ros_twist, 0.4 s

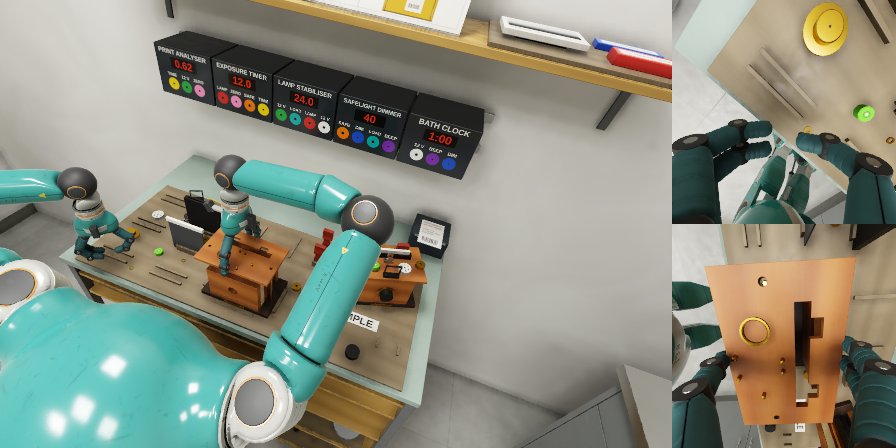R 399 7 161, 0 -1 -100, 100 0 0, 118, tips 0 -67 147, 12 68 148, -12 68 148. L 320 352 59, 0 0 -100, 67 -75 0, 23, tips 0 20 129, 12 -19 130, -12 -19 130. Base. Camera -101 -327 823, 72 15 -68, 32 -94 13

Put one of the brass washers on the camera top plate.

right_twist: {linear: {x: 0.000, y: 0.000, z: -0.013}, angular: {x: 0.00, y: 0.00, z: 0.00}}
right_gripper: {position: 0.103}
right_thumb: {thumb_x: 0.000, thumb_y: 0.000, thumb_z: 0.000}
right_index: {index_x: 0.000, index_y: 0.000, index_z: 0.000}
right_middle: {middle_x: 0.000, middle_y: 0.000, middle_z: 0.000}
left_twist: {linear: {x: 0.013, y: -0.081, z: -0.028}, angular: {x: 0.01, y: 0.00, z: 1.16}}
left_gripper: {position: 0.023}
left_thumb: {thumb_x: 0.000, thumb_y: 0.000, thumb_z: 0.000}
left_index: {index_x: 0.000, index_y: 0.000, index_z: 0.000}
left_middle: {middle_x: 0.000, middle_y: 0.000, middle_z: 0.000}
cmd_vel: {linear: {x: 0.000, y: 0.000}, angular: {z: 0.000}}
